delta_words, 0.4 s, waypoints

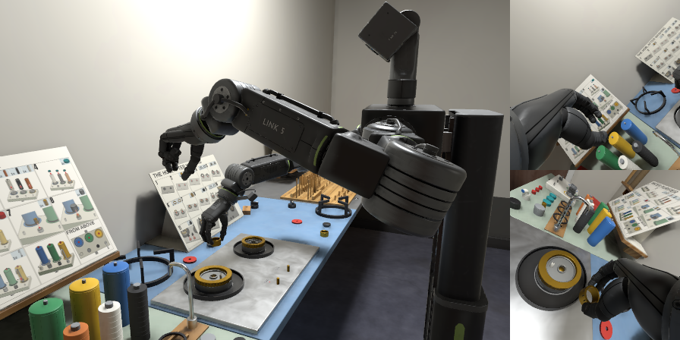R -117 440 1063, 0 100 0, -80 0 -60, 25, tips 13 20 104, 21 57 105, 5 57 105, -9 36 47, -18 35 43. L -146 155 715, -29 94 20, 76 35 -55, 22, tips 13 -22 104, 20 -56 105, 5 -56 105, -8 -34 55, -18 -33 50. Base. Camera 555, 0 21 98, 100 0 0

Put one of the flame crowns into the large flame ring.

R down 27 near 82 ccw 2 close 15t501511497i499493498m500496499r500500500l500500500 L right 0 close 1t500500500m500500499r500500500l500500500 B500500500
